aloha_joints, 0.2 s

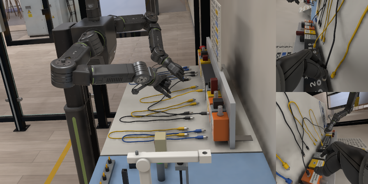R joints 107 102 -118 123 -62 37 79, 419 -329 171, 64 2 -76, 0 100 3, 20, tips 13 17 105, 13 62 106, 5 37 62, -8 34 55, -18 32 50. L joints 88 48 -125 125 0 -46 44, 482 121 66, 61 22 -76, -37 93 -3, 0, tips 15 -31 105, 17 -45 106, 5 -37 54, -8 -34 48, -18 -34 44. Torso joints 782. Base. Camera 476 -1630 721, -13 92 -38, 99 10 -10
[1.535, 0.838, -2.189, 2.178, -0.005, -0.810, 0.766, 0.00, 0.015, -0.031, 0.105, 0.017, -0.045, 0.106, 0.005, -0.037, 0.054, -0.008, -0.034, 0.048, -0.018, -0.034, 0.044, 1.862, 1.778, -2.065, 2.154, -1.088, 0.654, 1.380, 0.24, 0.013, 0.017, 0.105, 0.013, 0.062, 0.106, 0.005, 0.037, 0.062, -0.008, 0.034, 0.055, -0.018, 0.032, 0.050, 0.782, 0.000, 0.000, 0.000]

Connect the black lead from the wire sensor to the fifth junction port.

[1.570, 0.755, -2.196, 2.076, 0.020, -0.600, 0.693, 0.00, 0.014, -0.046, 0.100, 0.016, -0.031, 0.100, 0.005, -0.038, 0.053, -0.008, -0.034, 0.048, -0.018, -0.034, 0.043, 1.862, 1.778, -2.065, 2.154, -1.087, 0.654, 1.379, 0.24, 0.012, 0.016, 0.104, 0.013, 0.062, 0.106, 0.005, 0.037, 0.062, -0.008, 0.034, 0.055, -0.018, 0.032, 0.050, 0.782, 0.000, 0.000, 0.000]
